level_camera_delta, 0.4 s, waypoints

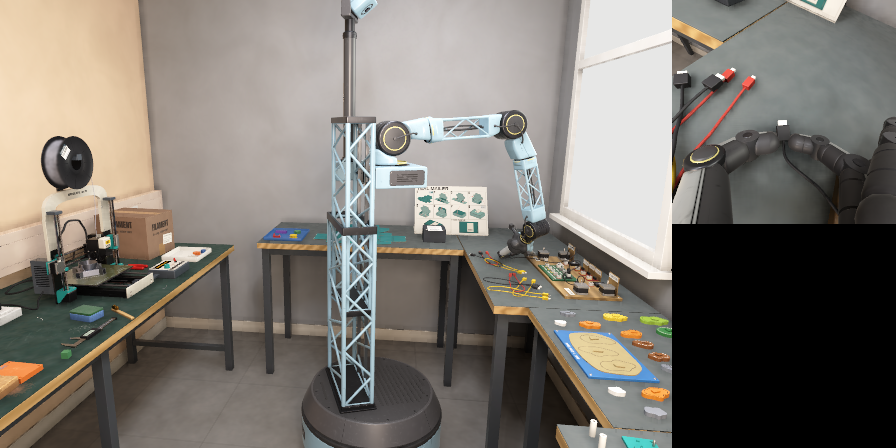R 834 624 2141, -10 66 75, 95 -16 27, 10, tips 0 -18 158, 30 125 157, 0 16 160, -30 124 158. Base. Camera 635, 0 21 98, 100 0 0

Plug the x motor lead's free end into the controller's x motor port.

R500501500500500501490t500514491i500493506m500475483r500494505 B500500500
